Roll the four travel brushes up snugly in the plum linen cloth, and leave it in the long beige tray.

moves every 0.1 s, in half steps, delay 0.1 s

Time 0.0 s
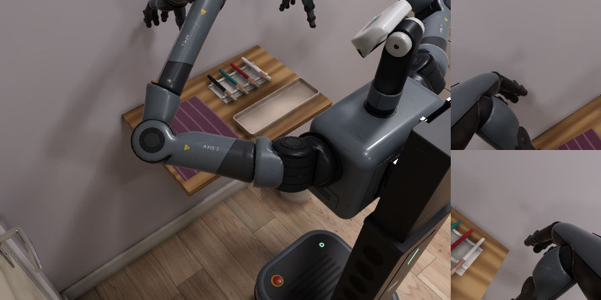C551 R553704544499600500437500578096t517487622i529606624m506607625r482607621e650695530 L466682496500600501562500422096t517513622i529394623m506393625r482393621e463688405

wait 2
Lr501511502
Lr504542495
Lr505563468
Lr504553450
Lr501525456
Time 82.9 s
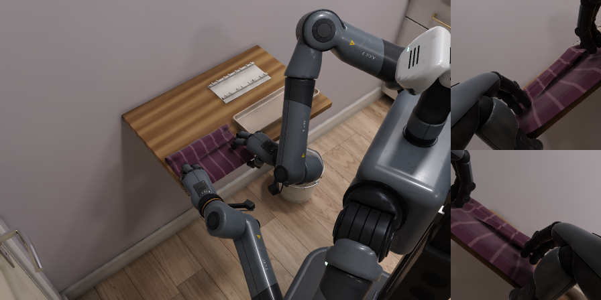C551 R511761454458581541442441557049t516514624i527580624m506580625r487540567e554664468 L478760429471581551540559430050t516487624i527420625m506420625r487460566e538742306

hold
hold
R501496498t501507500i500496500m500496500 L502498497t500496500i500504500m500504500
R505494496t501508500i500495500m500495500 L503496495t500495500i500505500m500505500
R506494494m500495500 L503496495t500495500i500505500m500505500
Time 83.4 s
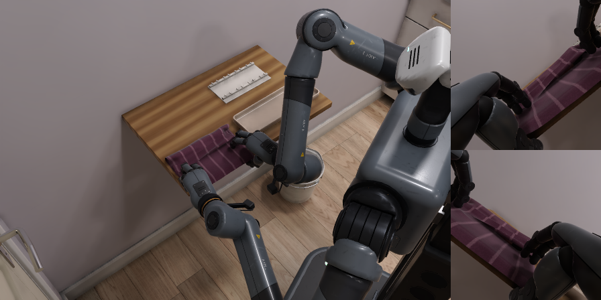C551 R511761454458581541442441557045t517517624i526578624m506578625r487540567e555663468 L478760429471581551540559430046t516485624i526422625m506422625r487460566e538742306

R505496496t500500499i500495500m500495500 L502496497t500496500i500505500m500505500
R504496498i500496500m500495500 L502496497t500496500i500505500m500505500
R504496498i500496500m500495500 L502496497t500496500i500505500m500505500
R503496495t500499500i500496500m500495500 L503496495t500496500i500505500m500505500
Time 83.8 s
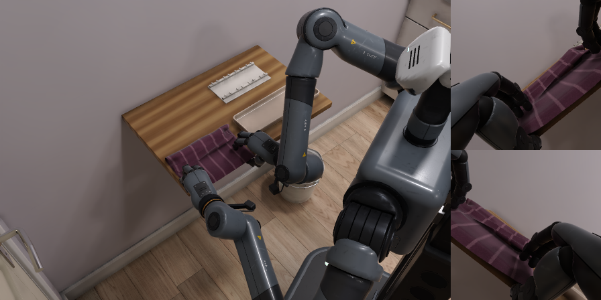C551 R512760454458581541442441557037t517520623i526573624m506572625r487540567e555663468 L479759428471581551540559430036t517481624i526428625m506428625r487460566e538741305

R503498495i500496500m500495500 L503496495t500496500i500505500m500505500
R505498496i500496500m500495500 L503496495t500496500i500505500m500505500
R505498496i500496500m500495500 L502496497t500495500i500505500m500505500
R504498498i500496500m500495500 L502496497t500495500i500505500m500505500
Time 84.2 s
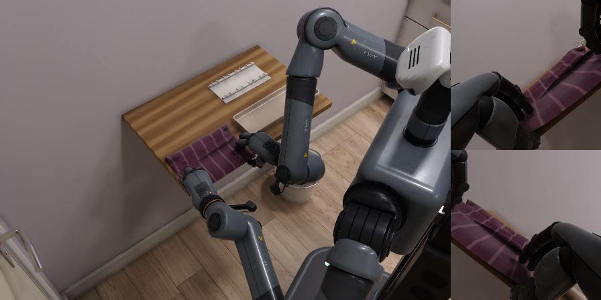C551 R513759453458581541442441557032t517519623i525568624m506566625r487540567e555662467 L479758427471581551540559430026t517476624i525434625m506434625r487460566e538741304

R504498498i500496500m500495500 L503498495t500495500i500505500m500506500
R505498496i500496500m500495500 L503498495t500495500i500505500m500506500
R505498496i500496500m500495500 L503498495t500495500i500505500m500506500
R502498497i500496500m500495500 L503498495t500495500i499505500m500506500
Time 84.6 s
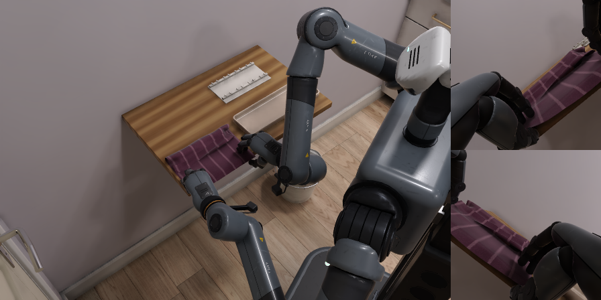C551 R514759452458581541442441557026t517519623i525563624m506560625r487540567e555662467 L480758426471581551540559430012t517470624i525441625m506441625r487460566e539740303

R502498497i500496500m500494500 Lt500495500i499506500m500506499
R504498498i500496500m500494500 L502500497t500495500i499506500m500507499
R504498498i500495500 L503502495t500495500i499506500m500507499
Ri500495500m500495499 L502502497t500495500i499506499m500507499
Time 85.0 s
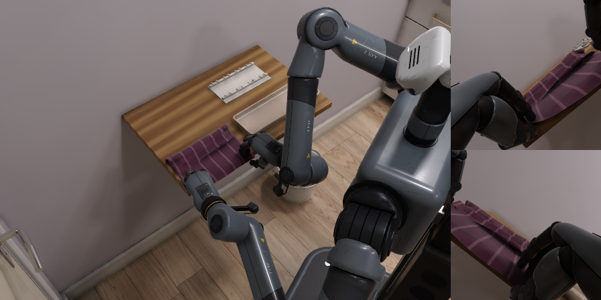C551 R515758451458581541442441557020t517519623i524558625m506553625r487540567e555662467 L480757425470581551540559430001t517464624i524447625m506445626r487460566e540739302

R501498498i500495500m500495499 Lt500495500m500502499
R501498498i500495500m500496500 L501504498t500494499m500501498
R502498497i500495500 L502502497t500492499
R501496498i500495499 Lt500494499i500503499m500503499
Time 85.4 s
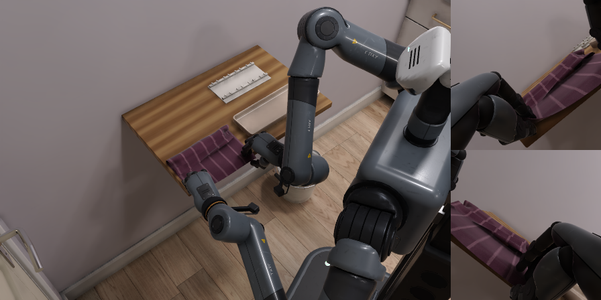C551 R515758451458581541442441557015t517519623i524552625m506548625r487540567e555662466 L481757425471581551540559430000t516461624i524448625m506447625r487460566e540739302

R501496498t501514498i500495498m500495497r500500499 L501500498t502487495i499508497m500506497r500500499
Rt501524495i499492496m500491494r500500497 Lt503478491i499513495m500511495r500500497
Rt502530492i499489495m500488493 Lt504470487i499517493m500514493
Rt499499502i500503502m500504503r500500501 Lt504470487r500500497
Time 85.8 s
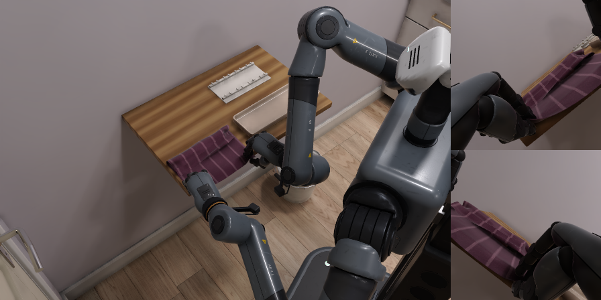C551 R515757450458581541442441557000t518534621i523545622m506542621r487540565e555661466 L481757425471581551540559430000t516461624i524449625m506450624r487460565e540738302

Rt499496503i500502502 Lr500500497
Rt500504500i500498500m500501501r500500501
Rt502518494i499491496m500493495r500500497 L500500500r500500497
Rt503525490i499488494m500489492r500500497 Lr500500497
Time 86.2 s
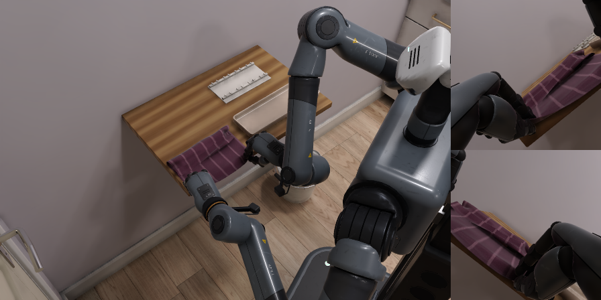C551 R515757450458581541442441557000t517533623i523547624m506546624r487540566e555661466 L481757425471581551540559430000t516460624i524449625m506451624r487460561e540738302

Rm500491494r500500497
Rm500493495r500500497 Lr500499498
Rm500493496
Rr500500497 Lr500499499
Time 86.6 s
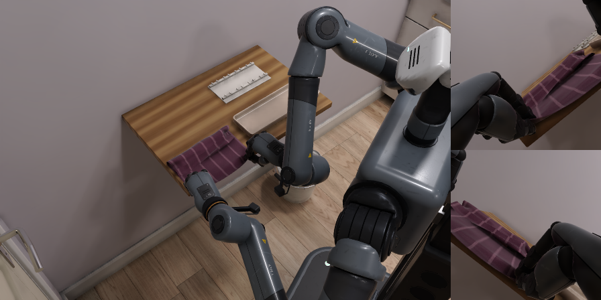C551 R515757450458581541442441557000t516536622i523544623m506542622r487540562e555661466 L481756425471581551540559430000t516460624i524449625m506451624r487460558e540738302

Rt503520492i499492496m500494496 Lr500499499
R502498497t502509497i500503501m500506500r500500501 Lr500499499
R504496493t501488502i502524504m500530506r500500505 Lm500511494r500499499
R506496494t500474502i503532502m500537503r500500506 Lr500499499
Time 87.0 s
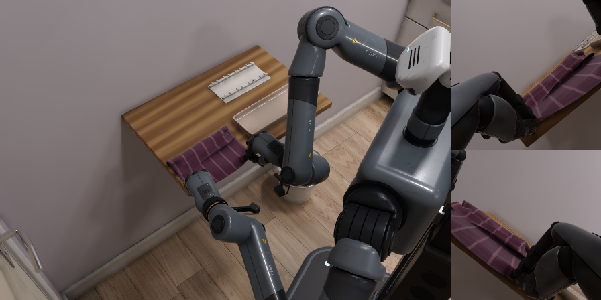C551 R516757450458581541442441557000t516537622i524548624m506546622r487540560e555661466 L481756425471581551540559430000t516460624i524449625m506451624r487458557e540738302

R505496496t500474502i503529501m500528502r500500505
R500500500i501515499m500516498
R498506503i501509499m500507499
R496510507
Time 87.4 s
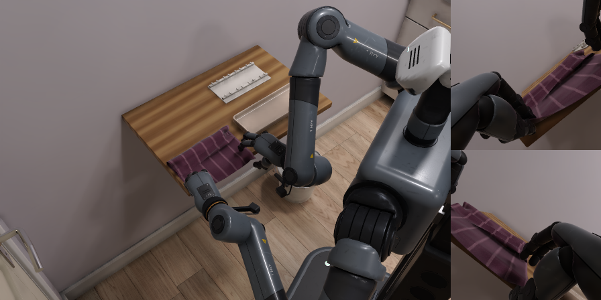C551 R516756449458581541442441557048t517513624i526577626m506578625r487540566e555661466 L481756425471581551540559430000t516460624i524449625m506451624r486457556e540738302

R495514509
R492516505i500502500
R490516501
R491512504
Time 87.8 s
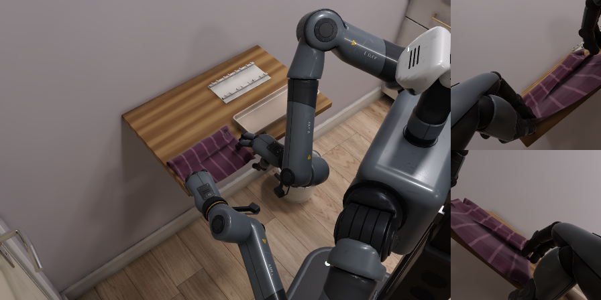C551 R515759451458581541442441557055t517511624i527582625m506582625r487540566e554663466 L481756425471581551540559430000t516460624i524449625m506451624r486457556e540738302

R493508507
R496504507
hold
hold
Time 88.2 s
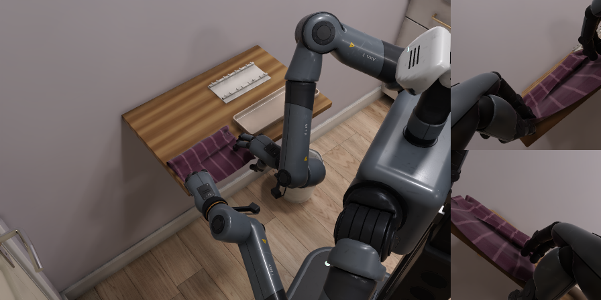C551 R513761452458581541442441557055t517511624i527582625m506582625r487540566e554664466 L481756425471581551540559430000t516460624i524449625m506451624r486457556e540738302

Rt500501500m500499500
R494500506t500505500i500495500m500495500
R490500513
R490498513t500505500m500495500
R496496507t500504500i499495500m500495500
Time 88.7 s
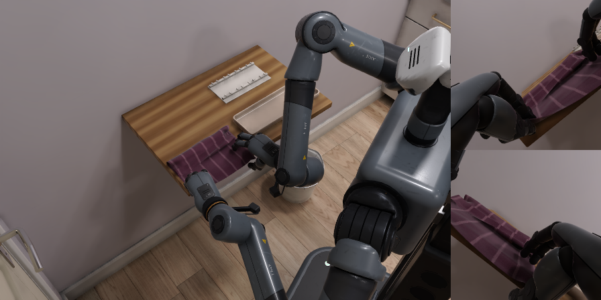C551 R512761453458581541442441557047t517515624i526578625m506578625r487540566e554664467 L481756425471581551540559430000t516460624i524449625m506451624r486457556e540738302

Rt500504500i499495500m500495500
R503496499t500504500i499494500m500495500
R504494498t500504500i499494500m500495500
R504494498t500504500i499494500m500495500
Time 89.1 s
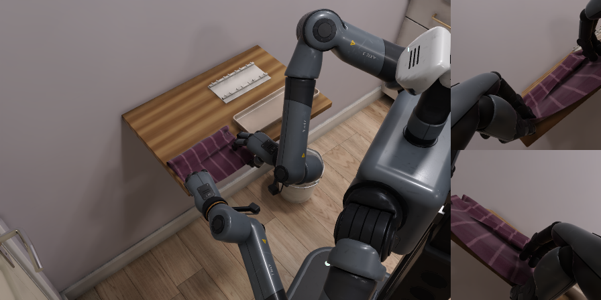C551 R512760454458581541442441557036t517519624i526572625m506572625r487540566e555663467 L481756425471581551540559430000t516460624i524449625m506451624r486457556e540738302

R502496497t500504500i499494500m500494500
R503496495t500505500i499494500m500494500
R505498496t500505500i499494500m500494500
R505498496t500505500i499494500m500494500
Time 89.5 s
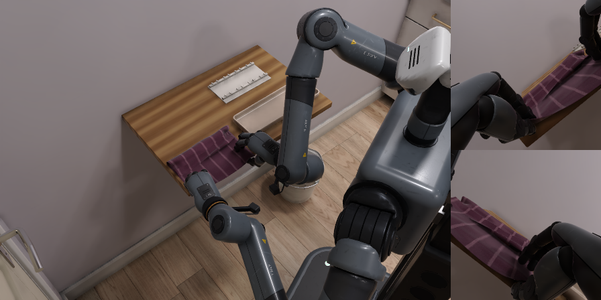C551 R513759453458581541442441557026t517524624i525566625m506566625r487540566e555662467 L481756425471581551540559430000t516460624i524449625m506451624r486457556e540738302

Rt500505500i499493500m500494500
R502500497t500505500i499493500m500494500
R505502496t500505500i499493500m500494500
R505502496t500506500i499493500m500494500
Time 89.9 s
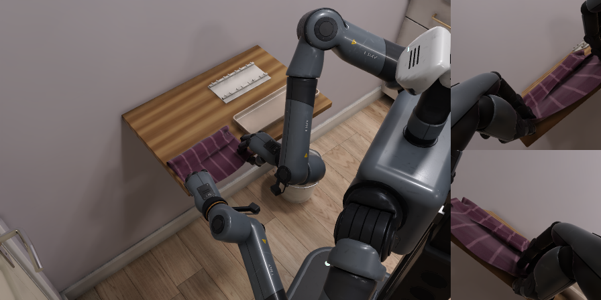C551 R513759452458581541442441557011t517530624i524557625m506559625r487540566e555662467 L481756425471581551540559430000t516460624i524449625m506451624r486457556e540738302

R505500496t500506500i499492499m500493499
R505500496t500506500i499492498m500498499
R504502498t500506500
R504502498t500506500m500501499
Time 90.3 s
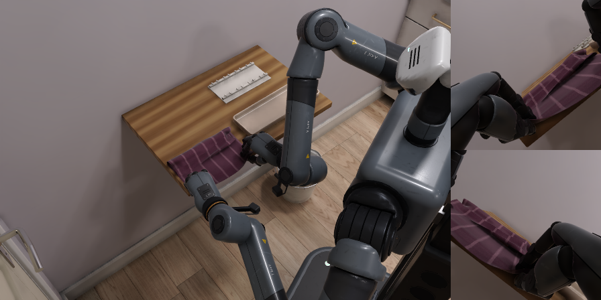C551 R514759452458581541442441556001t517536624i524552625m506555626r487540566e555662466 L481756425471581551540559430000t516460624i524449625m506451624r486457556e540738302

R504500498t500507499i500497499
Rt500508499
R501498498t501508498i500494498m500497499
Rt502513495i499490496m500494497r500500498
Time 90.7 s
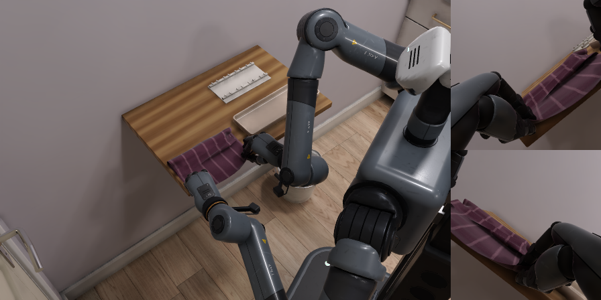C551 R515759451458581541442441557000t516540624i524553626m506556625r487540566e555662466 L481756425471581551540559430000t516460624i524449625m506451624r486457556e540738302

R501496498t502509497i499491497m500496499r500500497
R501496498t502510497m500497499
R501496498t502511496i499491497m500497499r500501498
Rt502512496i499491497r500501498
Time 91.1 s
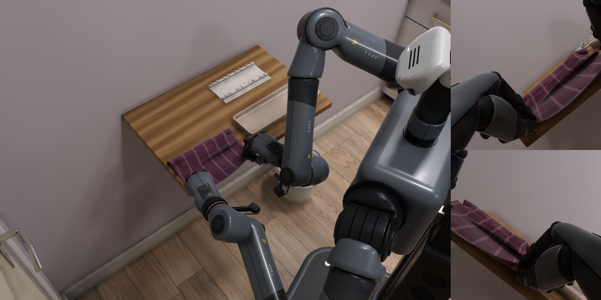C551 R515758451458581541442441557000t516540624i524552626m506553624r487540564e555661466 L481756425471581551540559430000t516460624i524449625m506451624r486457556e540738302

R500498500t502514495i499490496m500496498
Rr500500498
Rt503516494m500496498
Rt503516494i499489496m500495498
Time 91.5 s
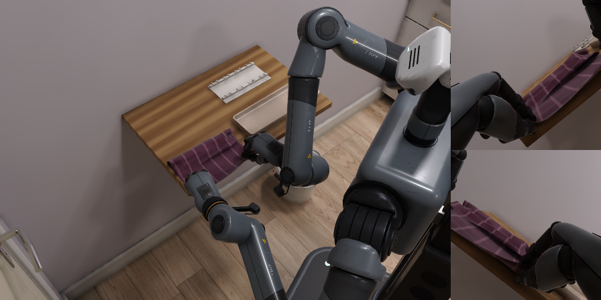C551 R515758451458581541442441557000t516541624i524552625m506553624r487541562e555661466 L481756425471581551540559430000t516460624i524449625m506451624r486457556e540738302

Rt503517494i499488496r500500499
Rt503518493m500494497
Rt503519493i499487495r500501499
Rt504521492m500493497r500501499
Rt504522491i499487494m500493496r500501499
Rt504523491i499486495m500492496r500500499
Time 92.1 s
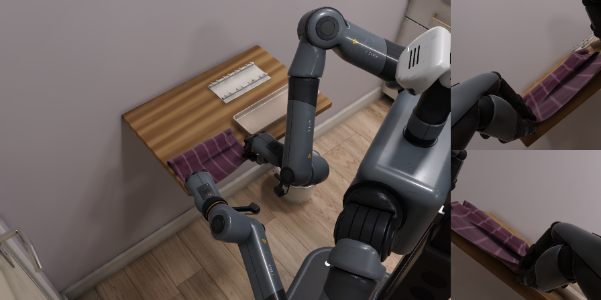C551 R515758451458581541442441557000t516541624i524551625m506552624r487542560e555661466 L481756425471581551540559430000t516460624i524449625m506451624r486457556e540738302

Rt504524490r500500499
Rt504524490i499484494r500500499
Rt504525489m500491495r500500499
Rt504526488i499484493m500490495
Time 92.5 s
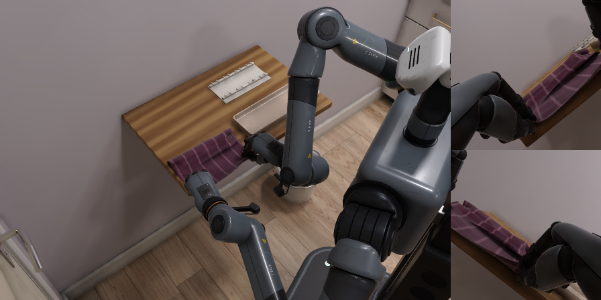C551 R515758451458581541442441557000t515541624i524551625m506552624r487542559e555661466 L481756425471581551540559430000t516460624i524449625m506451624r486457556e540738302

Rt505528488i499484493r500501499
Rt505528487m500490494r500501499
Rr500501499
Rr500500499
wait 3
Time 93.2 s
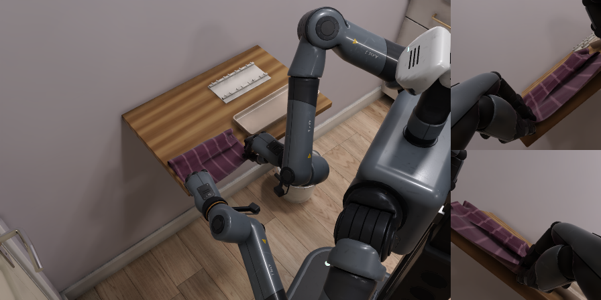C551 R515758451458581541442441557000t515541624i524550625m506552624r486543557e555661466 L481756425471581551540559430000t516460624i524449625m506451624r486457556e540738302

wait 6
R496490507499500494500 L494488506494500499500
R493478512495500490500 L490476513488498497500
R490470517491502485500 L486464519483498497500
R488468519490502482500 L485460521480498495500
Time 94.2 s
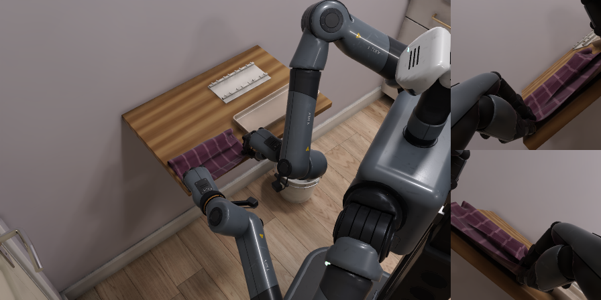C551 R514755452462584539439446558000t515541624i524550625m506552624r486543557e557658469 L480754426472584546542554427000t516460624i524449625m506451624r486457556e535735302

R486468519488500481500 L482460522478498494500
R483472520485500482500 L481466523481500493500
R483476524484500483500 L478470524482500491500
R483478524483500485500 L477474526481500488500
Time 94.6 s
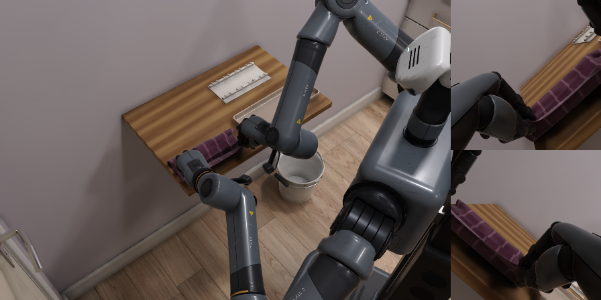C551 R510748457476592530433462563000t515541624i524550625m506552624r486543557e568650482 L476746431477592531545539419000t516460624i524449625m506452624r486457556e516722309

R483482524483500485500 L476478528481500488500
R483486527482500487500 L476480528482500487500
R483490527482500487500 L476486528482500487500
R484494526482500487500 L478490529484500488500
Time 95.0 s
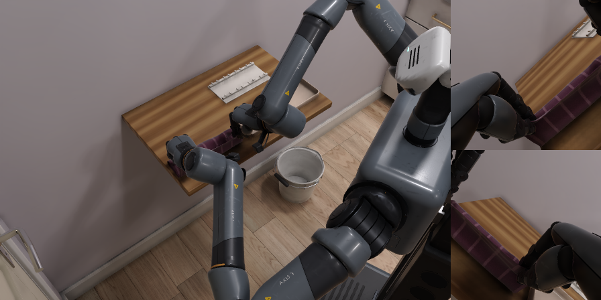C551 R507745461484597519430475567000t515541624i524550625m506552624r486543557e574649489 L472742436485597520548525416000t516460624i524449625m506452624r486457556e508718317

R483498524482500487500 L478494529484500488500
R483500524482500487500 L476498528482500487500
R484504526483500485500 L477502526482498487500
R485506524483500485500 L479506527482498487500
